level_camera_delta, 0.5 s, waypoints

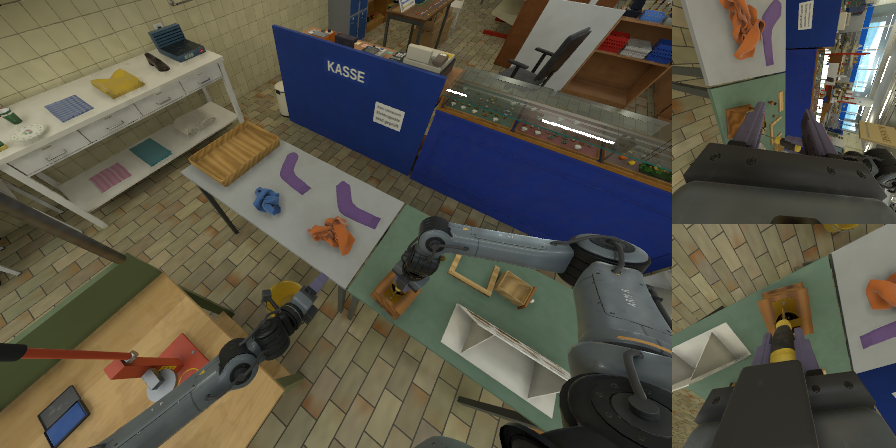R 224 750 227, 0 100 0, -65 0 76, 30. L -52 674 204, 47 47 75, 42 -86 27, 51. Base. Camera 1057, 0 85 53, 100 0 0

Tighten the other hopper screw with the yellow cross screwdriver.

R534454530500379500470 L500500500 B500500500
